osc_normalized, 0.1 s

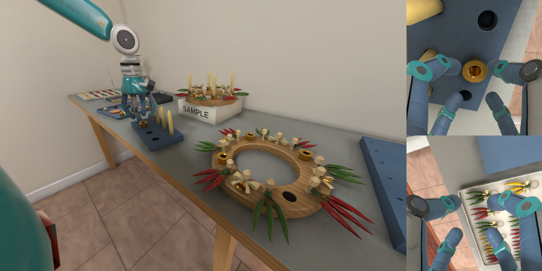R 358 -321 245, -1 0 -100, 47 -88 -1, 40, tips 0 -27 123, 26 0 123, 0 27 123, -27 0 123. L 366 505 69, -1 0 -100, -69 -73 1, 40, tips 0 27 123, 27 0 123, 0 -27 123, -27 0 123. Base. Head 38 29. Camera 148 57 233, 69 55 -48, 62 -78 0

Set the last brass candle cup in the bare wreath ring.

[0.000, 0.000, 0.000, 0.000, 0.000, 0.000, 0.36, 0.000, 0.000, 0.000, 0.000, 0.000, 0.000, 0.000, 0.000, 0.000, 0.000, 0.000, 0.000, -0.003, 0.001, -0.039, 0.000, 0.000, 0.000, 0.36, 0.000, 0.000, 0.000, 0.000, 0.000, 0.000, 0.000, 0.000, 0.000, 0.000, 0.000, 0.000, 0.000, 0.000, 0.000, 0.000, 0.000]
